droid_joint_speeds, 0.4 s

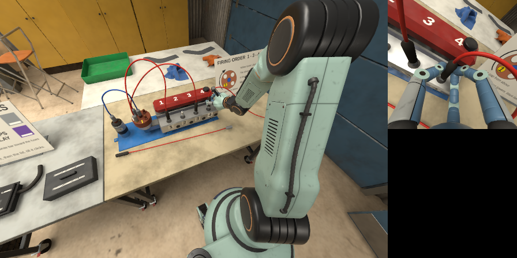R joints 22 26 126 -47 -40 116, 552 -111 163, 82 15 -56, 14 -99 -6, 10, tips 0 -22 151, 7 6 144, -3 7 143. Torso joints 305. Base. Head -20 55. Camera 35 185 697, 54 -20 -82, -34 -94 0

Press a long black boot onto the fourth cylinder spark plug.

[0.20, 0.14, -0.26, -0.92, -0.19, 0.33, 1.00, 0.000, 0.000, 0.000, 0.000, 0.000, 0.000, 0.000, 0.000, 0.000, 0.000, 0.000, 0.000, 0.000, 0.00, 0.00]
